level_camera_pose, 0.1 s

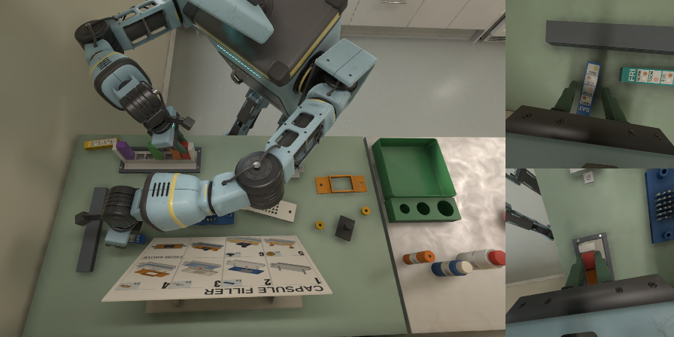R -172 698 382, 26 96 1, 3 0 -100, 19. L -320 767 128, -32 94 -15, 7 18 98, 46. Base. Camera 799, 5 91 41, 100 -6 0
R457674345526596501503500400019 L420692282468594485507518598046 B500500500

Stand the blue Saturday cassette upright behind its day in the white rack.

R457674345526596501503500400014 L420694282468594485508518598021
